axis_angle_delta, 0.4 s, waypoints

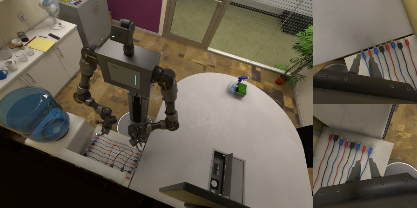R 380 -141 845, 31 -37 -87, -86 -50 -9, 25. L 382 211 850, 26 39 -89, 86 -52 2, 25. Base. Camera 702 331 2128, -52 -8 -85, -33 94 11

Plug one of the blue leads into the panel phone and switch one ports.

right position: 0.7 -3.0 -4.2; rotation: -0.32 0.07 -0.94 28.0
left position: 0.8 -0.5 -4.5; rotation: 0.32 -0.06 0.95 27.1
base: 0.0 0.0 0.0
